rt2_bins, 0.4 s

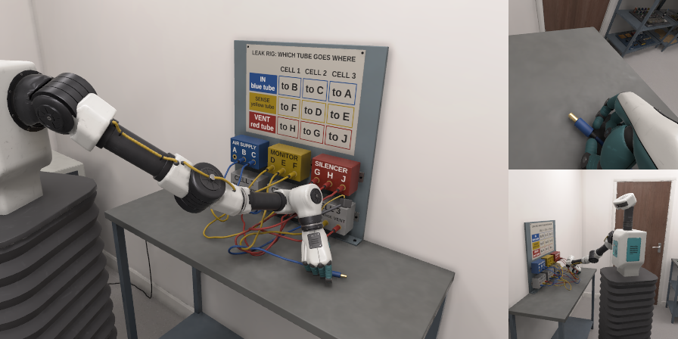R 247 -739 -2, 21 -25 -95, -97 -16 -17, 8, tips 17 31 106, 18 62 107, 7 45 63, -10 42 56, -22 42 51. Base. Camera -641 -739 636, 91 22 -36, 24 -97 1

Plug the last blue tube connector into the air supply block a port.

0 128 130 126 128 128 127 230 128 128 128 128 128 128 128 128 128 128 128 128 128 128 128 128 128 128
